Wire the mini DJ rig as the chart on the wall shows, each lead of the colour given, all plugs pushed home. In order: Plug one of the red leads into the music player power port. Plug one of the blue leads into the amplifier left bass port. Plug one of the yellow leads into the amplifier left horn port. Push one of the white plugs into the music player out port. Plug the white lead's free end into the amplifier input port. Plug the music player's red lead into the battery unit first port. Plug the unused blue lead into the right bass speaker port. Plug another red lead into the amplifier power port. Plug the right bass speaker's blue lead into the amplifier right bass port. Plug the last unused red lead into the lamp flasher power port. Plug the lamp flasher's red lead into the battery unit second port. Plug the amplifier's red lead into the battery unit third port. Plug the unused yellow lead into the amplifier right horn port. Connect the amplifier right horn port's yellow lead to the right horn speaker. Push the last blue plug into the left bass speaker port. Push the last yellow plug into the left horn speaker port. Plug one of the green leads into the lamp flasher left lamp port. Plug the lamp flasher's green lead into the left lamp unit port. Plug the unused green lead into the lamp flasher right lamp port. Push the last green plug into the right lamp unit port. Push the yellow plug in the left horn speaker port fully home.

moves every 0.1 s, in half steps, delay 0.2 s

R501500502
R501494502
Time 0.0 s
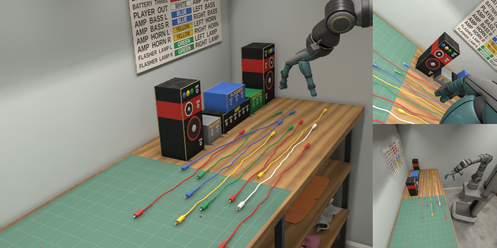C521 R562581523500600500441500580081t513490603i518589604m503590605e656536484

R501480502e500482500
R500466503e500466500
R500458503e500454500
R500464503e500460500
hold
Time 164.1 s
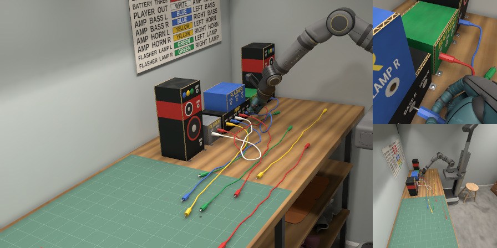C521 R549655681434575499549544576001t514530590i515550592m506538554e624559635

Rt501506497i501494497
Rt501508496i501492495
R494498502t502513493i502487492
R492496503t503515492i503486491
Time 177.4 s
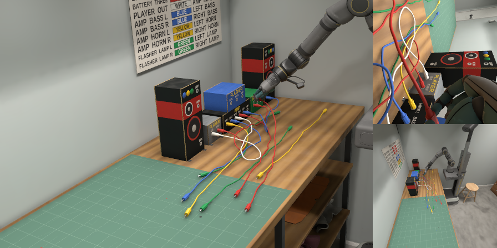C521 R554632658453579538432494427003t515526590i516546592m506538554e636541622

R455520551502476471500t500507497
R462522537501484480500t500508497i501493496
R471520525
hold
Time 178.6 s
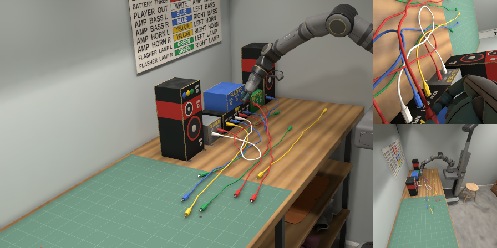C521 R543637669463587532447509416003t514526590i516547592m506538554e622557629

R491496505495500493500
R489496506i500496497
R489498506495500493500
R491498505
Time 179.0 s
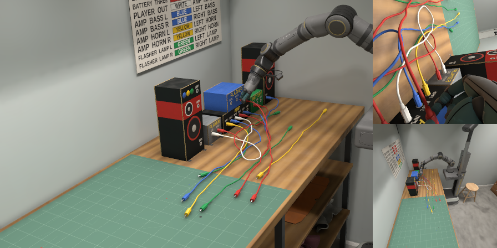C521 R543636670465588531447509415003t514526590i516547592m506538554e622558629

R494498506
R494500506
R492498507
R492498507
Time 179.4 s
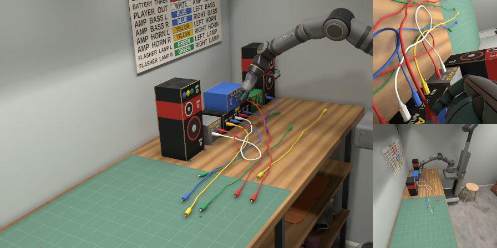C521 R541636670467590530448509415003t515526590i515547592m506538554e620561630

Rt500504498m500500499
Rt500505498i501495498
Rt500506497i501494497
Rt500507497i501493497
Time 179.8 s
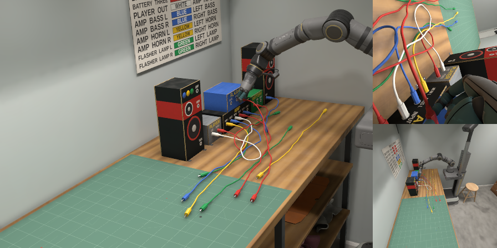C521 R540636671467590529448509415003t515526590i516547591m506538554e620562631

Rt500508497i502492496
Rt500511495i502490494
R496502506t501514493i503486492
R495504508t500515492i501486491
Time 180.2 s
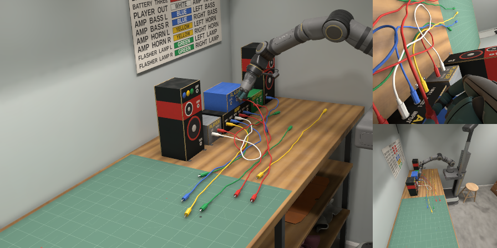C521 R540636671467590530448509415003t516526590i516546592m506538553e620562631

R491504510t501516492i502485491
R490502512
R488500513
R488500515t500515492i503485490
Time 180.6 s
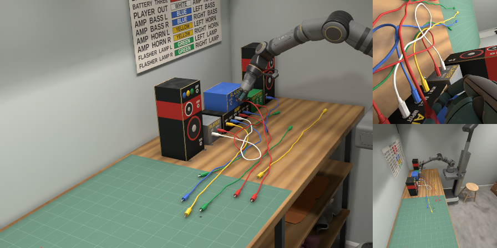C521 R540637671467590529448509415002t516527590i516546592m506538553e619563631

R487500516
R487498516501500502500
R487498516
hold
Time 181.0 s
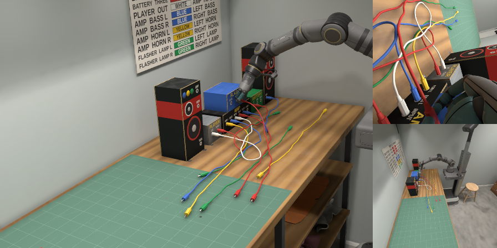C521 R539637672467590529448509415001t518528590i516547592m506538553e619565632

hold
hold
hold
hold
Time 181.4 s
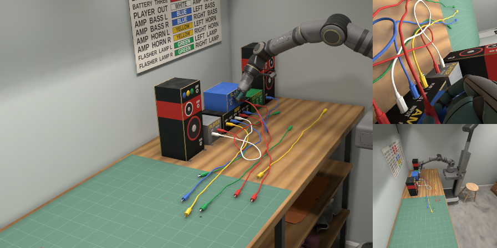C521 R538637673467590529448508415001t519528589i516547592m506538553e619566633

hold
R498500505t498511495i502488493
R499500504t500504499i501496498
Rt500499500i499500500
R501500502t500499500i500501500
R504492499t499498500i499501500
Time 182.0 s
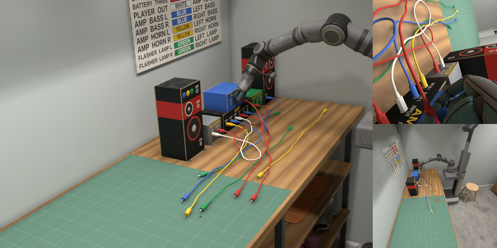C521 R538637673466589529448508415002t519528590i516547592m506538553e619565633

R509480490t500497500i500502500
R514466474499504503500t500497500i500503499
R517456453498508507500t500498500i500502499
R518458427495518517500t498497500i499506499m500499504
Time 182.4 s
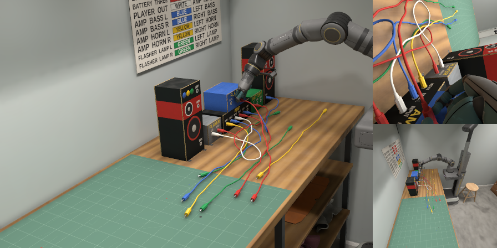C521 R538635672466589530448508415006t519525590i515549593m506538553e619564632

R517466407492526524500t497499501m500500505
R515478390488532530500t497500501m500500506
R514488382484534531500t498501501m499500505
R512498381479534531500m499499504
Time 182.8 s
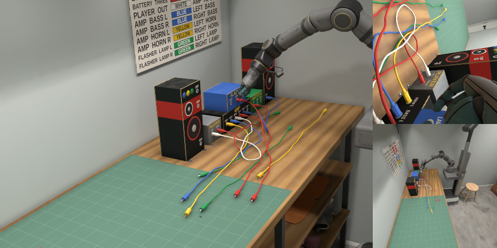C521 R541629661461587531439501421011t517522590i515555591m506537557e625553625

R512506381474532529500t499500500
R508510382470530528500m500500502
R507512385467528527500
R505512385464526524500
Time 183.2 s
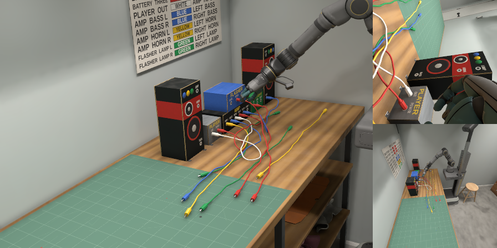C521 R542628642451582529427481434010t515523591i514556591m505536561e633543619

R504514388461526521500
R502516389457524518500e489506459
R500516389455522512500e485510459
R499516387453520506500
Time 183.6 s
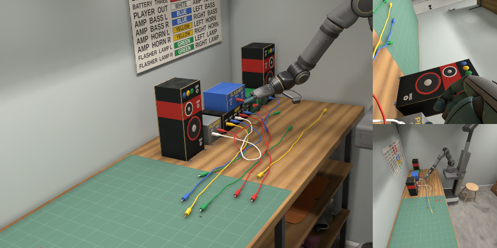C521 R542630623444581520423459451011t515523591i514556591m505536562e635541613

R499516386452518503500
R497518388452518496500
R497520386452516492500
R497518386453516487500
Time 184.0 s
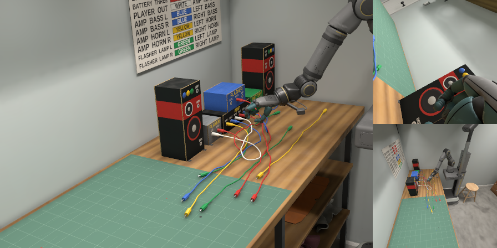C521 R542633606443582508421447469011t515523591i514556591m505536562e632543607

R497520386452516486500
R497520386455518480500
R495522387456518478500
R495524387457520475500
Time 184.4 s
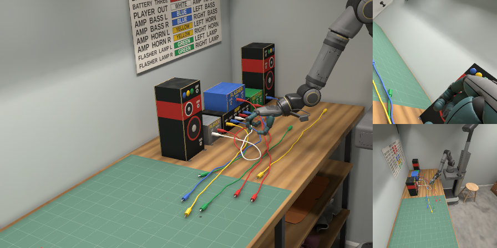C521 R541636588447585491416447491011t515523591i514556591m505536562e630545603

R495524387459520475500
R495526387461522474500
R495528387463522473500
R495530387464524473500
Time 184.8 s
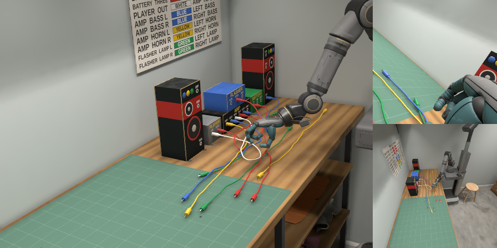C521 R541640567458587474409460514011t515523591i514556591m505536562e628548597

R494534389466524472500
R493538398468524471500
R492542409471524472500
R491540429477520477500
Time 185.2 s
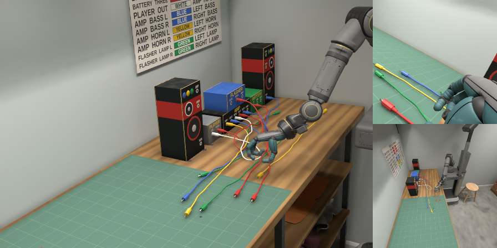C521 R540646548467586462408479532011t515523591i514556591m505536562e626553588

R492536448483516483500
R495524470490510489500
R497514486494506496500
hold
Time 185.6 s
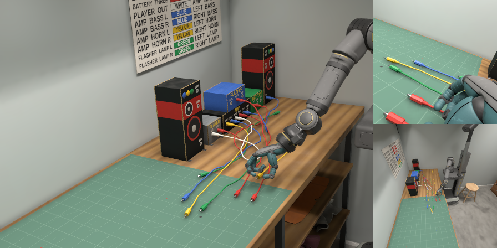C521 R539652536473585455410495544011t515523591i514556591m505536562e624561580

hold
hold
hold
hold
hold
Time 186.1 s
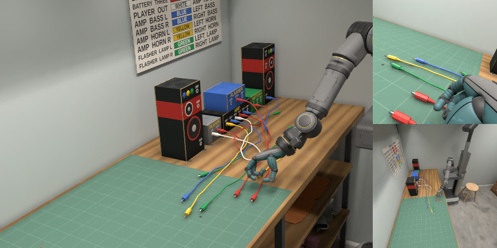C521 R538653535473585454411497546011t515523591i514556591m505536562e624563579

R499496504
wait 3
R492512490500498500500
R485524478
R479540465500496500500
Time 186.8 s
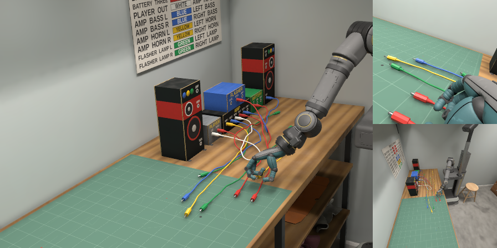C521 R538653535473585454411497546011t515523591i514556591m505536562e624562579

R477546461500494500500
R479544467
R485536478
R491522488
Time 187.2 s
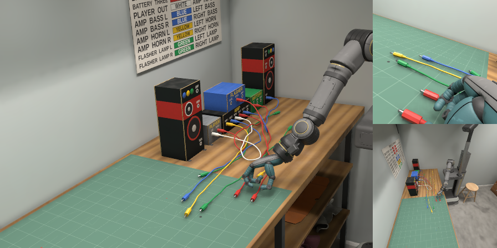C521 R536658531474585454410497544011t515523591i514556591m505536562e621569576

hold
hold
hold
Rt499499501
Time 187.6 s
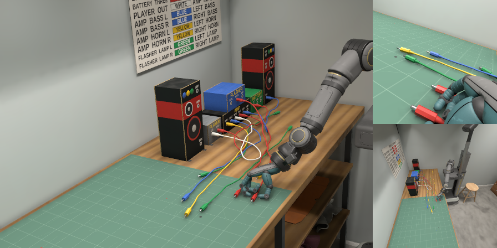C521 R534663528475585453410497543010t515523590i514556591m505536562e620575575

Rt500504501i501495500
hold
hold
Ri500495500
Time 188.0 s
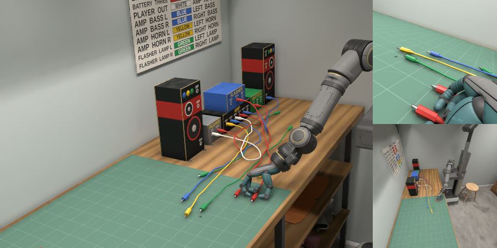C521 R534663528475585453410497543010t515524590i515555591m505536562e620575575

Ri500495500
Rt499502500i500495500
Rt499499500i500499499
Rt499502499i501497498m500500498
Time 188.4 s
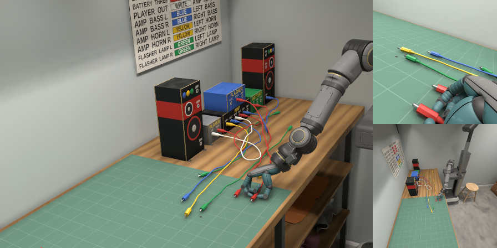C521 R534663528475585453410497543003t516527590i515550592m505536562e620575575

Rt499505497i501495496m500500497
Rt499506498i501494497
Rt500507498i501493497m500500497
Ri501494498m500500497
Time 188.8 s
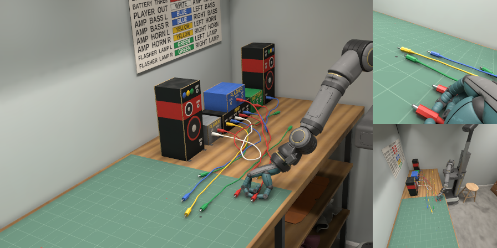C521 R534663528475585453410497543003t516527589i516548591m505537561e620575575

R499498504
R499494504i501494497m500500497
R499484504t500507498
R500472506t500506498i501494498m500500498
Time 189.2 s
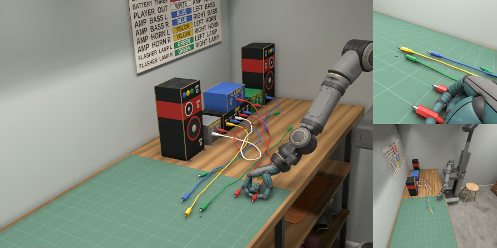C521 R534663528475585453410497543002t516528589i515547591m505537557e620575575

R502458506t500503499i501497499m500500498
R505448509m500501498
R505444509m500501499
R505448509i500497498
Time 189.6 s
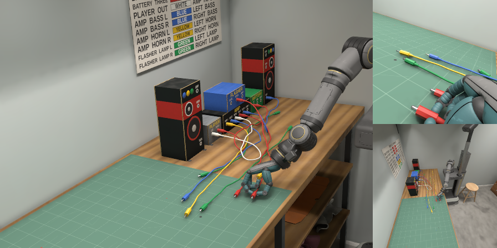C521 R534660528475585453410497543002t515528590i515548592m505537555e620572576

R503460508m500500501
R501474504
hold
hold
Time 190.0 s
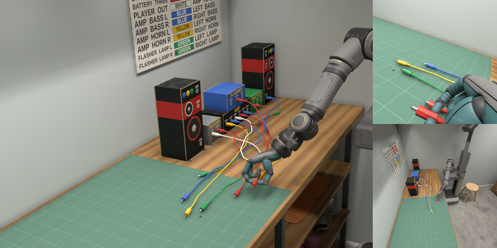C521 R534652529475585453410496543003t515527590i515548592m505538554e622566578

hold
hold
R505484509499504498500
R511470519499510496500
R523456539498516494500e524452514
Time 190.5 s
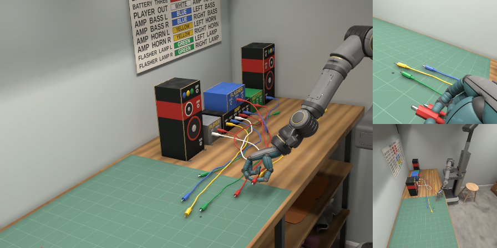C521 R534650529475585453410497543003t515527590i515548592m505537554e622565578

R535452560498522494500
R545452584495528493500
R551454605495532491500t501504499i501496498
R555460622494536489500t501505498i501495497m500500499
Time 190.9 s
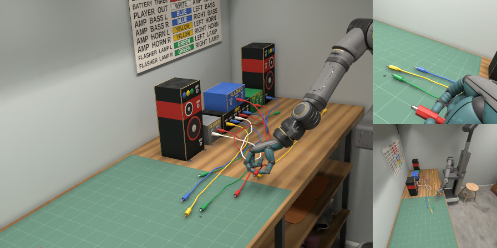C521 R537645534473585454413499549003t515527590i515548592m505537554e625559580

R556466631494538489500t501506498i501494497
R556474637494538489500t500507497
R553478640492538490500i501493497
R551482641492538490500m500500499
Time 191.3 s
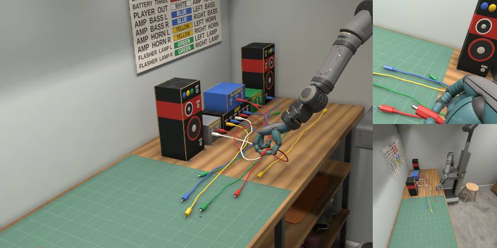C521 R545638551469585457423505564002t516528590i515548591m505537554e632547587

R550486642492538490500t501508497i502492496
R548490642492540490500
R546492645490540491500
R545494646490540491500
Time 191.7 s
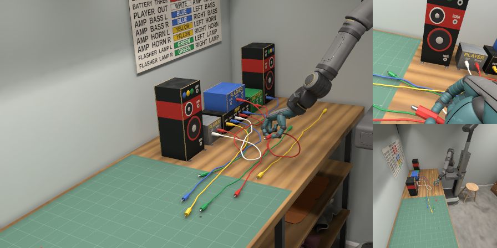C521 R553635572465584460438511578002t515528590i515548592m505537553e640539595

R543496646489538493500
R540500645489538493500
R539502643489538493500t501506497i500493497
R538504644490538495500t501504498i499496498
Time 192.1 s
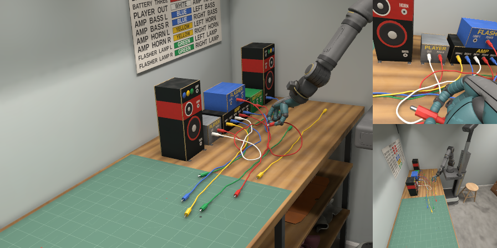C521 R560633595460584463457518588002t515528590i517548592m505537553e646535602

R536504645490538495500t501503498m500500501
R534508645490538495500t501503499
R532510646488540496500
R529512645489538498500i501497498m500500501
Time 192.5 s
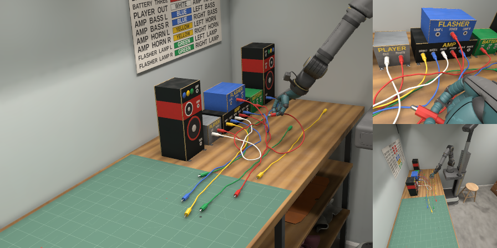C521 R565634618455583467476525594002t516528590i516548592m505537553e649533607

R527512645489538498500
R527516645489538500500
R526518646489540500500
R523522645487540500500e474520558
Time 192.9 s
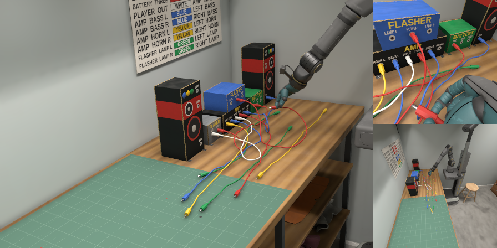C521 R570636641450582471497531595003t516527590i516548592m505537554e648534613

R519522646487540500500
R515526646488538502500
R512530645490538502500t500505498i500496498
R507536642491538503500t500506498i500495498e486548595
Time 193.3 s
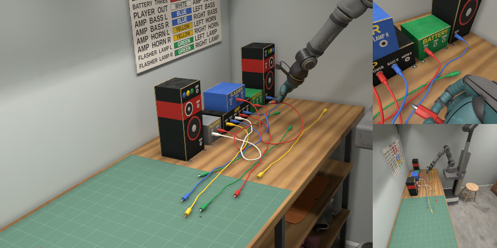C521 R574639664445580477517538591003t516527590i516548592m505537554e645537623

R504540639489538504500t501507497i501494497m500500499e492558601
R497544631489536506500i501493497e493566598
R490546619491534505500t501507496
R483544598493528505500t501508496i502492496
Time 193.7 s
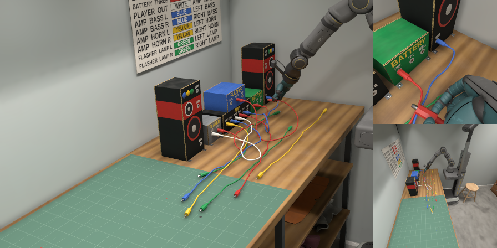C521 R575644686440578484535543583002t516528590i515548592m505537554e642544637

R479542578495522504500
R479534552t500507497e485552542
R480526533e489540529
R486516520e496526518
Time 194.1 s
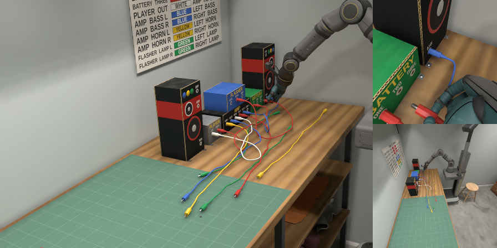C521 R572652704436576491547548574001t517529590i516548592m505537553e640555649

Rt500505498i499494497m500501499
R497502503t500503499i499496498
Rm500500501
hold
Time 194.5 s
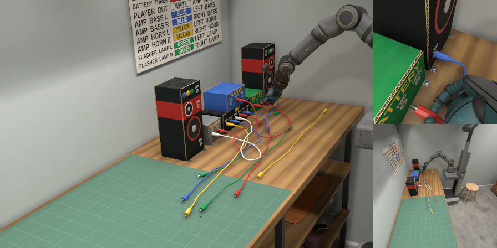C521 R570655708435576492548549573002t516528590i516548592m505538553e639560653

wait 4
R499498498
hold
hold
hold
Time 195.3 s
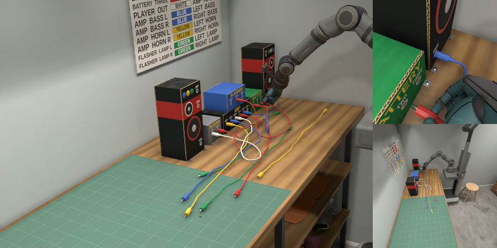C521 R570655708435576492548549573002t516528590i515548592m505537554e639560653

hold
R497500503499496498500
R496500506499492498500i501495497
R494500506t500504498
R494500506
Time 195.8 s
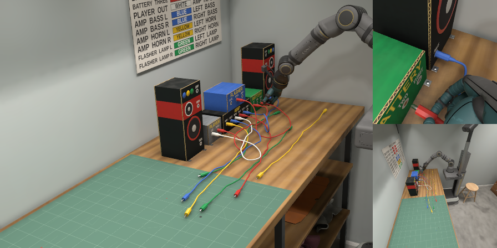C521 R569655708436576491548549573002t516528590i515548592m505537554e639560653

R494500506
R491500505
R489498506
R489498506
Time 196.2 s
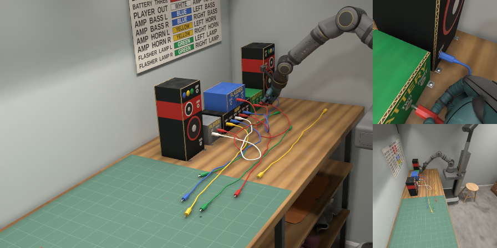C521 R568655709436576490546549574002t516528590i515548592m505537554e639562654

hold
R495500504t501505498m500500499
Rt501506498i501494497
Rt501507498
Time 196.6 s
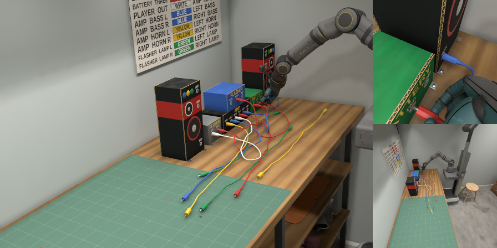C521 R567655709436576490546549574002t515528590i515548592m505537554e638563655

Rt502508497i502493496
Ri502492496
R494498502t503513494i503488492
R490494502t502515493i502486491
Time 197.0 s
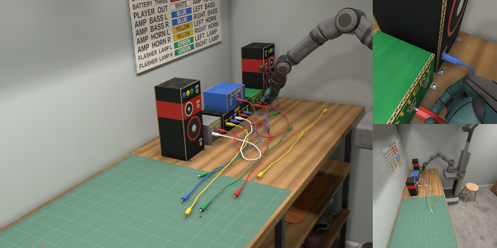C521 R567655709436576490546549574002t515528590i516548592m505537553e638563655

R488494502t503515492i503485490
R486494503i503486491
R485496505
R483496506
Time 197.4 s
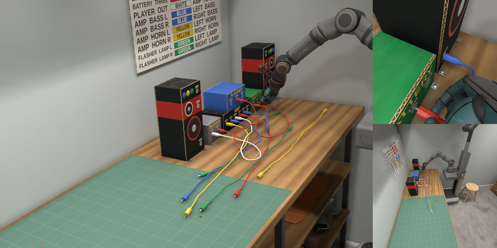C521 R567655710436576490546549574001t515529590i515547592m505537553e638563655

R481496507
R480496509
R480496509
hold
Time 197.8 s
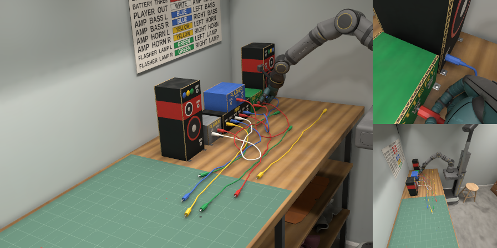C521 R566655710437577490546549574001t515529590i515548592m505537553e638564655

hold
hold
R494498502t503511495i503488493
R499498503t501504499i501496498
R501500502t500499500i500501500
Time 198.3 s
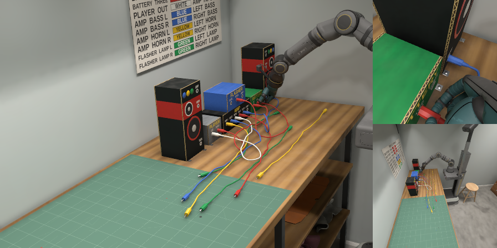C521 R565655710437577490547549574001t515529589i515548592m505537553e637565656

R501498502t500498500
R507492502t500498500i500501500
R516480496t500497500i500502499
R524466485500496500500
